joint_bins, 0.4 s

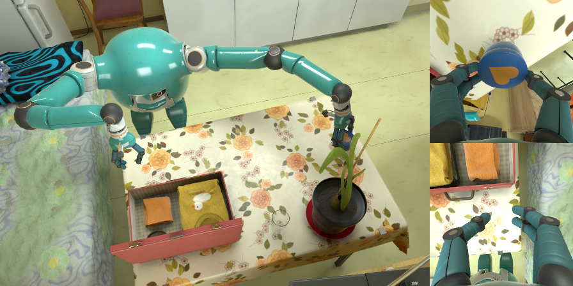R joints 137 62 -77 110 -80 91 -11, 498 -85 179, 22 1 -98, 0 -100 -1, 37, tips 0 -28 146, 12 26 147, -12 26 147. L joints 86 99 -59 45 98 -73 -78, 512 759 89, 24 21 -95, -66 75 0, 74, tips 0 48 145, 12 -44 146, -12 -42 147. Torso joints 315. Base. Camera 1206 162 1290, -55 6 -84, 18 98 -5

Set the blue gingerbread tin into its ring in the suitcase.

128 128 128 128 128 128 128 75 128 128 128 128 128 128 128 128 128 119 161 132 192 139 130 151 119 128 128 128 128 128 128 128 128 128 128 128 128 128
